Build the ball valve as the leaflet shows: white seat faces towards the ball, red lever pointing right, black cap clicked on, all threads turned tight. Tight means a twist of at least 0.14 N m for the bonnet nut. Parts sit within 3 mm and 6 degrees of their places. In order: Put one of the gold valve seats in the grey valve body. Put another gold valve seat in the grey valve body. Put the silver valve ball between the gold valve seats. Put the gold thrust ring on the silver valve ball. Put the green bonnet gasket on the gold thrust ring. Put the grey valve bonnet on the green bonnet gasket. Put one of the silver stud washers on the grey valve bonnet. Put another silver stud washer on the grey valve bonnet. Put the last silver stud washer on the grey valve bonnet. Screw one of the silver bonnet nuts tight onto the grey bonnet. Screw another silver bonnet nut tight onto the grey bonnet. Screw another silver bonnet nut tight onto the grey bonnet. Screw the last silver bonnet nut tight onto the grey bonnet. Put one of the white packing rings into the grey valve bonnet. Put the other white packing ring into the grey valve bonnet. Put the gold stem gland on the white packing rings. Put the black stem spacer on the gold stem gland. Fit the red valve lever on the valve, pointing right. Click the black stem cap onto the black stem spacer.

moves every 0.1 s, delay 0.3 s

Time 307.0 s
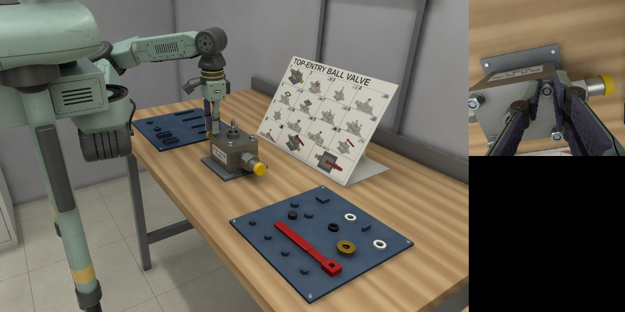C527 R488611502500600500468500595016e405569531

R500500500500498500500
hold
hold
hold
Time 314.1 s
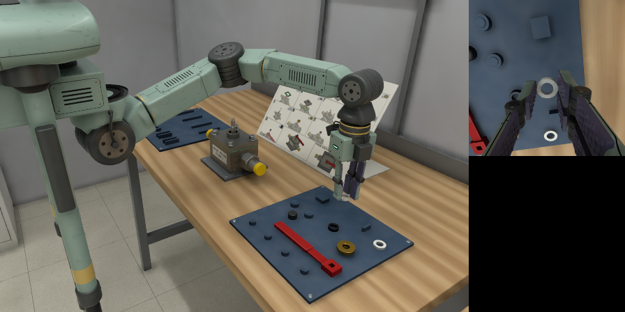C527 R566619433500600500593500536024e500562491

R459479542e456491534
R459479543e453491531
R459480543e452494528
R458481544e450497526
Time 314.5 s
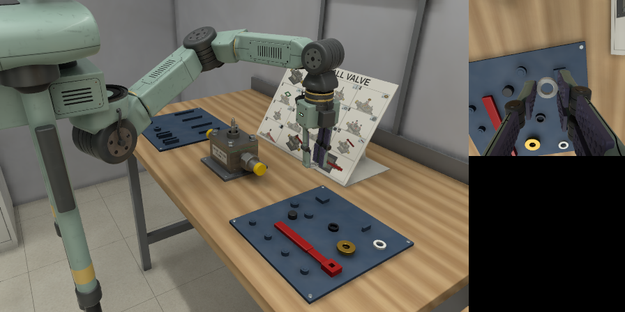C527 R549608450501600500593499536024e483555507

R458482544e449500523
R457483544e448503520
R457484544e447505517
R458486544e449507514
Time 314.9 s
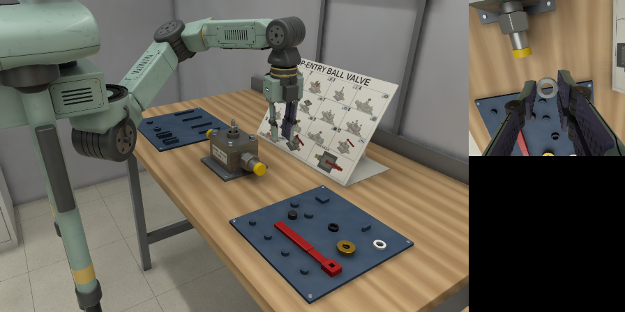C527 R531599468501600500593499536024e461552520

R459489543e451510511
R463494538e456512508
R474501527e470511505
R485508516e483510504
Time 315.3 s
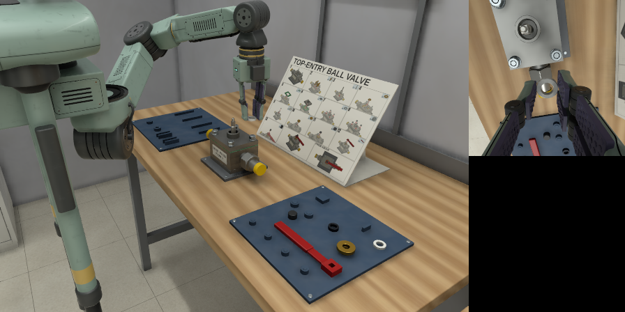C527 R512592487501600500593499536024e438555528

R494511508
R498510502
R500506500
hold
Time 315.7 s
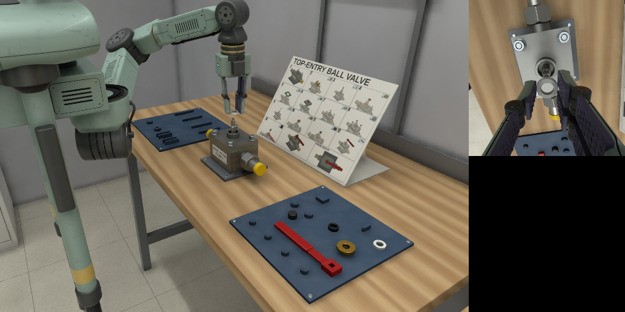C527 R502594497501600500593500536024e423560531

hold
hold
R500502500
R500504500
R500506500
